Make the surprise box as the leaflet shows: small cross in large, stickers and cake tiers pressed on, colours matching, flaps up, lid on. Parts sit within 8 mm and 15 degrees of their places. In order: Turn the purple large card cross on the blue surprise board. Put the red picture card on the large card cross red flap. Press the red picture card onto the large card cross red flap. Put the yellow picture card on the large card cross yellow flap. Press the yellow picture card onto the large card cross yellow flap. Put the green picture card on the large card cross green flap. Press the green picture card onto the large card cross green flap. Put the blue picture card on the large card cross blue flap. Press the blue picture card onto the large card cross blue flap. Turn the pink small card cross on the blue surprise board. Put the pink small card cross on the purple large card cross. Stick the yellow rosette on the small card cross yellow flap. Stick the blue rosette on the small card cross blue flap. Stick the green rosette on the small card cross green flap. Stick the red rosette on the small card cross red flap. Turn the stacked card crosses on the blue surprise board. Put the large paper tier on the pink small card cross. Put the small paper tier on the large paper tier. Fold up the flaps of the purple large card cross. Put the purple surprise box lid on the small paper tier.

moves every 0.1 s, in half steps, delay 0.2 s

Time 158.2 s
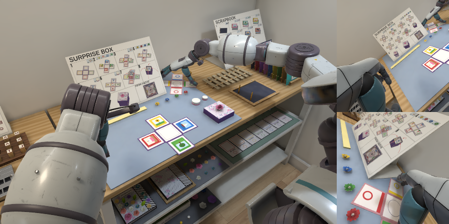C537 R512678547493600502403493522119t522456631i534661636m506660647e638614486 L451629379500600500544500410035t523480640i523404642m509446593e459610245

R499508506498512500500m501499501e498488500
R498508512498524500500m502498501
R496508517500532500500
R496508517500534498500m499497502
R497506519500532498500m496497502
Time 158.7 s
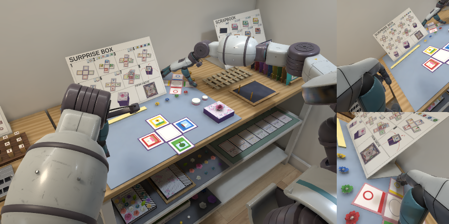C537 R511678547492600502405492529119t520455630i534661636m507661647e638612486 L451629378500600500544500410035t523480640i523404642m509446593e459610245

R497506519500532500500
R497508521502534500500m496499500e481468497
R497506521502534498500e479464493
R497506519500532498500e475470493
R496506517500528500500
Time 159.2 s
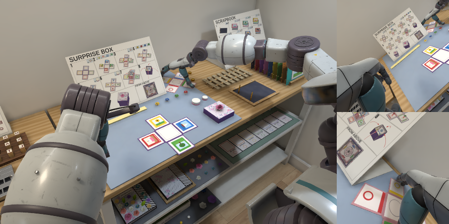C537 R510679552493600504416492554119t521455630i534661636m506660647e636605486 L451629378500600500544500410035t523480640i523404642m509446593e459610245

R499506510500518500500m501500501
hold
R500506502
hold
hold
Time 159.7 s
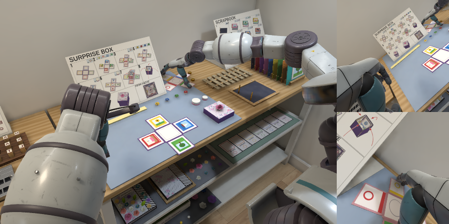C537 R510679554494600505427493568119t521455630i534661636m506661647e632601485 L451629378500600500544500410035t523480640i523404642m509446593e459609245

R500496502
R500480502t501500500
R503454504t499500500i500501499m500501499
R507432507500500498500t499500500i498496502m500495500e506472497
R528426524497494496500t500500499i497495501m500493497e512476498
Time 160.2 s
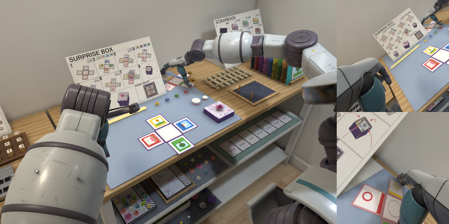C537 R510676555494600505427493568119t521455630i534661636m506660648e632600485 L451629379500600500544500410035t523480640i523404642m509446593e459610245

R546436540495490495500i497498497m500499493e518486499
R553456545493488495500t501500500i498504491m500504490
R541474537495490495500m500507489
R521484521i499503496m500505491
R507494505m500502494
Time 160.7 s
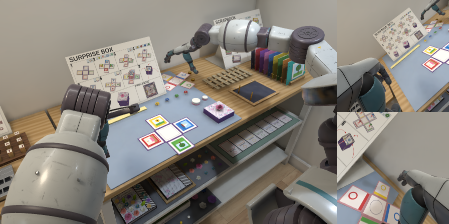C537 R519662562498600502423497563119t521455630i530659632m506658639e636597485 L451629378500600500544500410035t523480640i523404642m509446593e459610245

Ri500499501
hold
hold
Rt500501501i500498502m500499500
Rt500506507i500492509m500495504
Rt503514513i500482517m500489511
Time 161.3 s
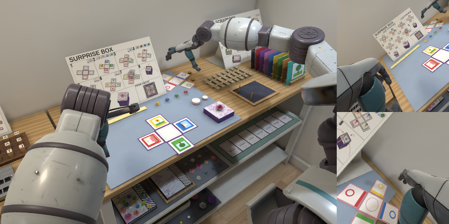C537 R520660564498600502422498562119t522455630i530660630m506661632e637597485 L451629378500600500544500410035t523480640i523404642m509446593e458610245

Rt500523517i500475519m500478518
Rt500524515m500475518
Rt501517509m500482511
Rt500509504i500493503m500490505
hold
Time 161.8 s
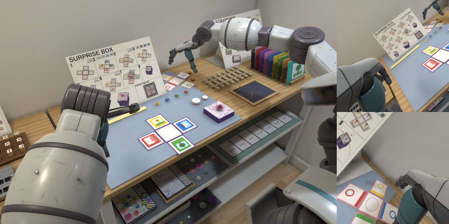C537 R520660564498600502422498562119t522477648i530637651m506640649e636597485 L451629378500600500544500410035t523480640i523404642m509446593e459610245

hold
R507496519498496500500t499504501i500492501m500495500
R511494539498492500500t499507501i500489501m500492500
R517508552498488498500t499510501i500489500m500490500
R515526550500488498500t500511500i500490500m500490500
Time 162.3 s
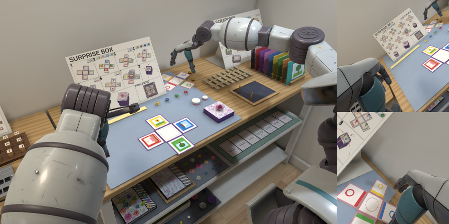C537 R520660565498600501421498562119t522487652i530628654m506630654e636598485 L451629378500600500544500410035t523480640i523404642m509446593e459610245

R511538535t500511500i500490500m500489500
R504534516t500511500i500494500m500489500
R502520502t500506500i500495500m500495500
R502508500500500500500t500502500i500499500m500500501
Rt500505500i500495500m500499500
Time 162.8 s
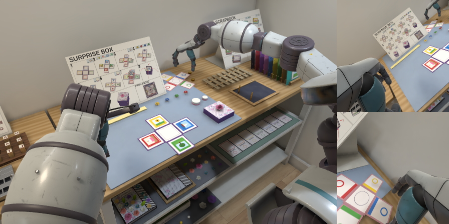C537 R523665574499600500417499556088t521503653i530610654m506613654e630606485 L451629379500600500544500410035t523480640i523404642m509446593e458610245

Rt500502500i500499500
Rt500503500i500498500m500499500
Rt500499500i500501500m500498500
hold
Rt500499500
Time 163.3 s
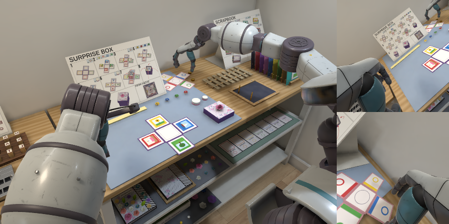C537 R523666574499600500417499556080t522508653i530607654m506610654e630607485 L451629379500600500544500410035t523480640i523404642m509446593e459610245

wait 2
R500518500498500502500e500504500
R500534502495502505500
R500544502495502505500
R498538502497500505500
R498530500498500502500
R500520500
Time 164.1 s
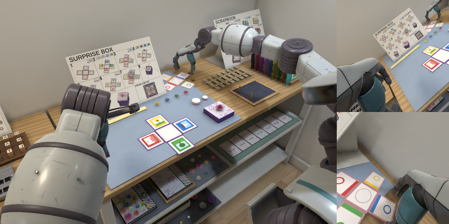C537 R523671574497600498418499557080t522508653i530608654m506609654e629609485 L451629378500600500544500410035t523480640i523404642m509446593e459610245

R500512498
hold
hold
Rt500502500i500498500m500498500
Rt500506500i500494500m500495500
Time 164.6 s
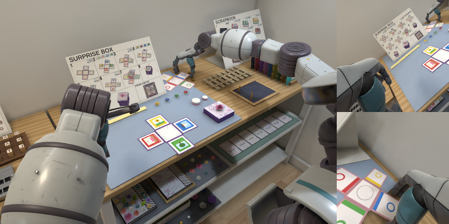C537 R523676574496600497418498557080t521508653i530607654m506609654e629612485 L451629378500600500544500410035t523480640i523404642m509446593e459610245

hold
Ri500495500m500495500
Rt500505500i500495500m500495500
Rt500505500i500495500m500495500
Ri500495500m500495500
Rt500505500i500495500m500495500
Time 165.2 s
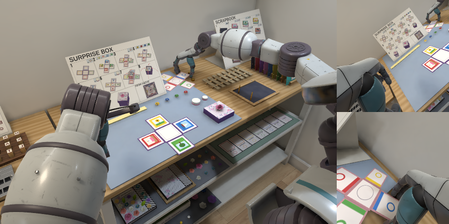C537 R523676574496600497418498557068t521513653i530599654m506602654e629612485 L451629378500600500544500410035t523480640i523404642m509446593e459610245

Ri500495500m500495500
Rt500505500i500495500m500495500
Rt500499500i500501500m500496500
Rt500499500m500496500
Rm500496500
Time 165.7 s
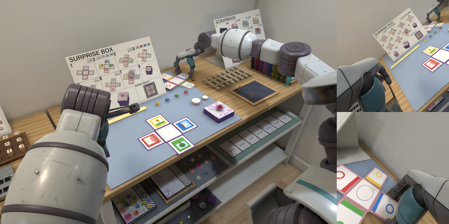C537 R523676574496600497418498557057t521516653i529592654m506594654e629612485 L451629378500600500544500410035t523480640i523404642m509446593e459610245

Rm500496500
Rm500496500
Rm500499500
Rt500508500i500496500
hold
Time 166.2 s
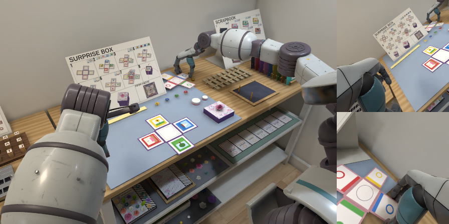C537 R523676574496600497418498557056t521515653i530595654m506589654e629612485 L451629378500600500544500410035t523480640i523404642m509446593e459610245

Rm500499500
Rt500507500i500497500m500497500
hold
Rt500507499i500496499
Rt501507499i500496499m500497499
Rt501507499i500496499m500496499
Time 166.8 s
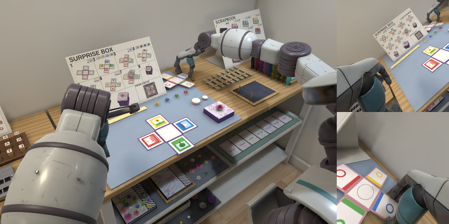C537 R523676574496600497418498557049t521521653i529591655m506589654e629612485 L451629378500600500544500410035t523480640i523404642m509446593e459610245

Rt501506500i500496500
Rt501507500i500496500m500496500
Rt501508499i500496500m500496499
Rt501509498i500495499m500495499
hold
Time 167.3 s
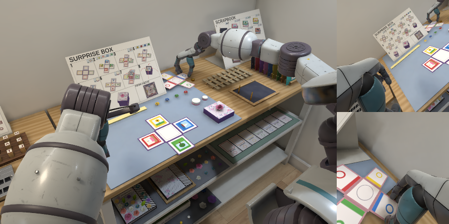C537 R523675574496600497418498557043t521525653i529588654m506587655e629612485 L451629378500600500544500410035t523480640i523404642m509446593e459610245

Rt501510498i500496499
Rt501511498i500496499m500494498
Rt501513498i500495499
R500502500
R500494500t501514498i500494499
R503482504t501515497i500493499m500493498
R507468507
R513462508
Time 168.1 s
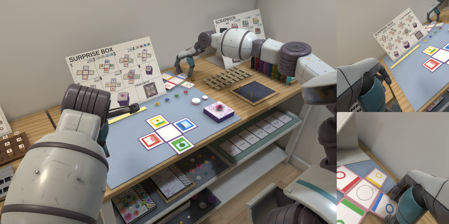C537 R523675574496600497418498557040t522526653i530586654m506587655e630612485 L451629379500600500544500410035t523480640i523404642m509446593e459610245

R516462510
R511472509e500482500
R505484505
hold
hold
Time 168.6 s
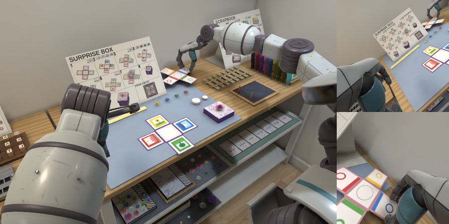C537 R526667577496600497418498557040t522526653i530586654m506587655e630608485 L451629379500600500544500410035t523480640i523404642m509446593e459610245

hold
hold
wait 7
R513482480500500498500
R527464460501500496500
R539448444501500496500
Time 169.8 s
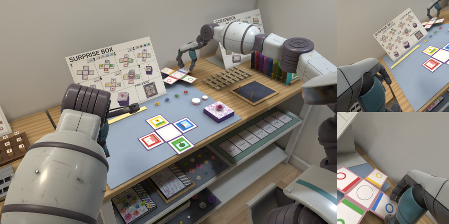C537 R526666577496600497418498557040t522526653i530585654m506587655e630608485 L451629378500600500544500410035t523480640i523404642m509446593e459610245

R543450433499500496500e587448498
R550460424499502496500e598452494
R553472416e605456487
R558484409498504498500e605468485
R559488405496504501500e600472482
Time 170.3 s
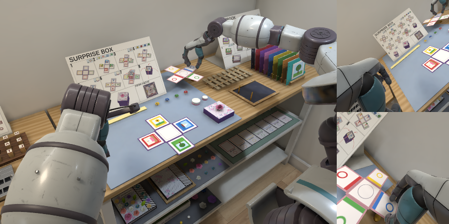C537 R535656563499600498418500557036t522528652i529580653m506588655e651597485 L451629378500600500544500410035t523480640i523404642m509446593e459609245

R557492401496504501500
R550492398498504500500
R531492393498506498500
R513494389498508498500e544484484
R487498389498510498500e515476490
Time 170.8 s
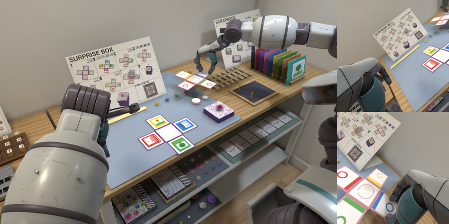C537 R549653539499600499420500560036t522528652i529580653m506589655e676591481 L451629378500600500544500410035t523480640i523404642m509446593e459610245

R469498391498512500500e493472495
R455500395498512500500e475492506
R449500398498512498500e461502511
R448502400498512498500
R445500399500510500500
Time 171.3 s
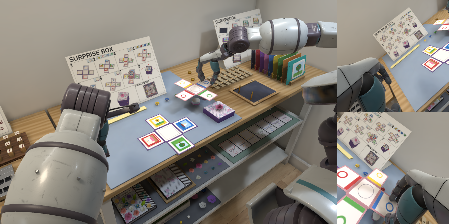C537 R546652511499600498426500567036t522528652i529580653m506589655e680586479 L451629378500600500544500410035t523480640i523404642m509446593e459610245

R445500399500510500500e439480509
R447500398500510500500e430474506
R447500398498512500500e422470503
R448504400498512500500e417474501
R446508404500510500500e411478500
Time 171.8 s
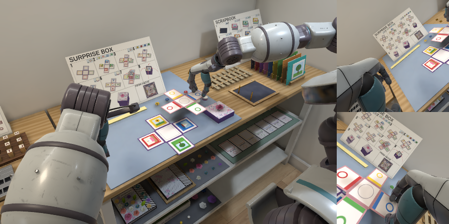C537 R533653486499600498433501574036t522528652i529580653m506589655e666583481 L451629378500600500544500410035t523480640i523404642m509446593e459609245

R449520412500510500500e413486500
R456540433e421502501
R468562456e436518503
R477566477
R484558486500500500500
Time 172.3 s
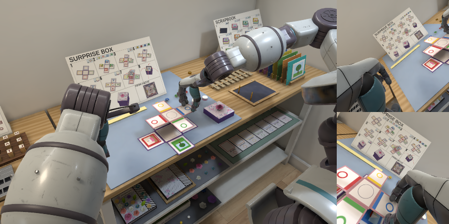C537 R521657463499600498440501580036t522528652i529580653m506589655e645579481 L451629378500600500544500410035t523480640i523404642m509446593e459610245

R491536495
hold
R500500500
hold
hold
